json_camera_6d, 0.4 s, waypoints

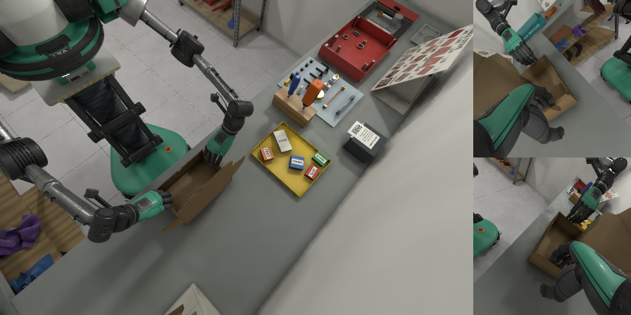R -276 165 741, -9 41 91, 69 -63 35, 53, tips 15 13 124, 21 81 125, 4 81 125, -12 81 122, -27 83 110. L -74 -23 831, -2 34 94, 70 -67 26, 52, tips 15 -12 125, 21 -81 125, 4 -79 124, -13 -81 122, -28 -83 109. Base. Camera 1673, 6 -38 -92
{"right": {"position": [-0.276, 0.165, 0.741], "rotation": [-0.720, -0.656, 0.228, 0.689, -0.635, 0.350], "gripper": 0.053, "thumb": [0.015, 0.013, 0.124], "index": [0.021, 0.081, 0.125], "middle": [0.004, 0.081, 0.125], "ring": [-0.012, 0.081, 0.122], "little": [-0.027, 0.083, 0.110]}, "left": {"position": [-0.074, -0.023, 0.831], "rotation": [-0.714, -0.662, 0.229, 0.700, -0.666, 0.257], "gripper": 0.052, "thumb": [0.015, -0.012, 0.125], "index": [0.021, -0.081, 0.125], "middle": [0.004, -0.079, 0.124], "ring": [-0.013, -0.081, 0.122], "little": [-0.028, -0.083, 0.109]}, "base": [0.000, 0.000, 0.000]}

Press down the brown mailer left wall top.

{"right": {"position": [-0.287, 0.159, 0.720], "rotation": [-0.695, -0.678, 0.239, 0.713, -0.609, 0.346], "gripper": 0.056, "thumb": [0.015, 0.013, 0.124], "index": [0.021, 0.084, 0.126], "middle": [0.004, 0.081, 0.125], "ring": [-0.012, 0.081, 0.122], "little": [-0.027, 0.083, 0.110]}, "left": {"position": [-0.081, -0.035, 0.814], "rotation": [-0.735, -0.644, 0.213, 0.678, -0.687, 0.261], "gripper": 0.055, "thumb": [0.015, -0.013, 0.125], "index": [0.022, -0.081, 0.125], "middle": [0.004, -0.083, 0.126], "ring": [-0.013, -0.081, 0.122], "little": [-0.028, -0.083, 0.109]}, "base": [0.000, 0.000, 0.000]}
